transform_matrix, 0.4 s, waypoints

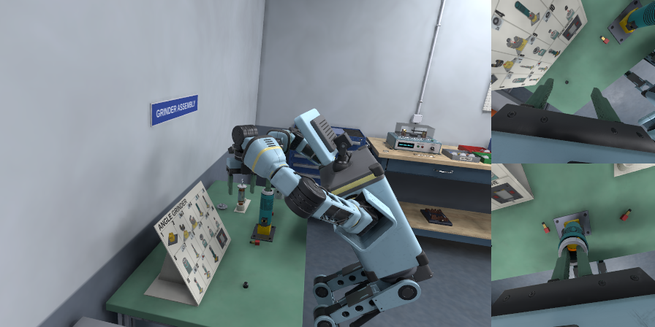R 449 39 222, 0 0 -100, -1 -100 0, 14. L 522 311 314, -1 1 -100, -87 -49 0, 72. Base. Camera 328 1366 755, 17 -94 -30, -98 -19 7
right matrix: 1.000 -0.012 0.000 0.449 -0.012 -1.000 -0.003 0.039 0.000 0.003 -1.000 0.222; gripper: 0.014
left matrix: 0.486 -0.874 -0.008 0.522 -0.874 -0.486 0.006 0.311 -0.009 0.004 -1.000 0.314; gripper: 0.072
base: 0.000 0.000 0.000

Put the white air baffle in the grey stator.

right matrix: 1.000 -0.020 0.011 0.449 -0.020 -1.000 -0.007 0.039 0.011 0.007 -1.000 0.192; gripper: 0.018
left matrix: 0.488 -0.873 -0.010 0.521 -0.873 -0.488 0.003 0.311 -0.007 0.007 -1.000 0.314
